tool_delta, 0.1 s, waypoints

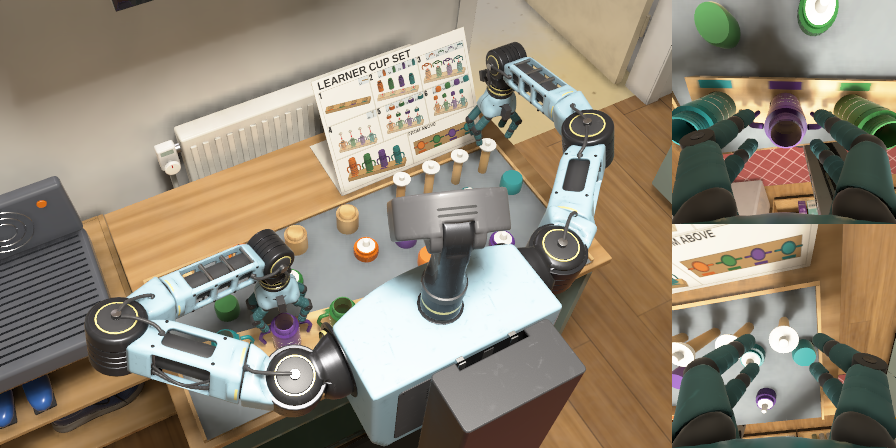R 338 1251 1182, 0 100 0, 95 0 30, 59, tips 18 -37 131, 19 38 131, -19 37 131, -19 -37 131. L -145 1262 698, 0 100 0, 95 0 30, 60, tips 19 38 130, 19 -38 131, -19 -38 131, -19 38 131. Base. Camera 1403, -2 81 59, 100 3 0

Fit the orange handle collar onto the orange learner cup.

R500501500499500501501t500500500m500500500r500500500 L594483496501500501501t500500500i500500500m500499500r500501500 B500500500
